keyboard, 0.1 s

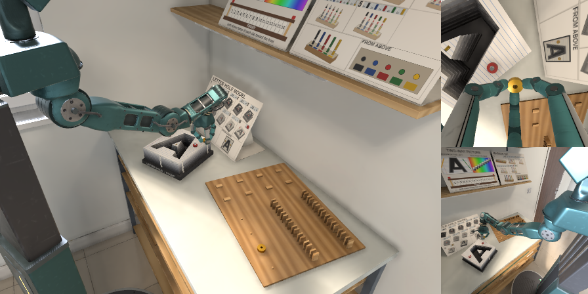R -60 742 1180, 7 99 10, 97 -5 -22, 20, tips 0 -20 152, 20 11 152, -10 6 152. Base. Camera 1713, 0 55 83, 100 -1 0

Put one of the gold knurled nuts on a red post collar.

> a13 r5 w5 k1 e2 j1 x15
